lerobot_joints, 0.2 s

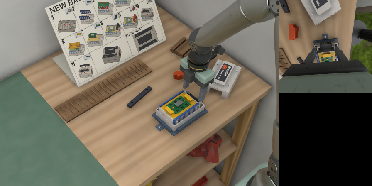R joints 32 29 21 119 -17 35 -88, 463 -111 73, 0 0 -100, -100 2 0, 64. Torso joints 525. Base. Camera -104 582 1065, 51 -41 -75, -63 -78 0
{"j1.pos": 32.2, "j2.pos": 28.9, "j3.pos": 20.9, "j4.pos": 119.2, "j5.pos": -17.3, "j6.pos": 34.9, "j7.pos": -88.4, "grip.pos": 58, "t1.pos": 525.4, "forward.pos": 0.0, "left.pos": 0.0, "turn_left.pos": 0.0}

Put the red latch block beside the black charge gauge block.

{"j1.pos": 30.6, "j2.pos": 28.4, "j3.pos": 18.6, "j4.pos": 116.4, "j5.pos": -14.1, "j6.pos": 37.5, "j7.pos": -80.4, "grip.pos": 58, "t1.pos": 525.4, "forward.pos": 0.0, "left.pos": 0.0, "turn_left.pos": 0.0}
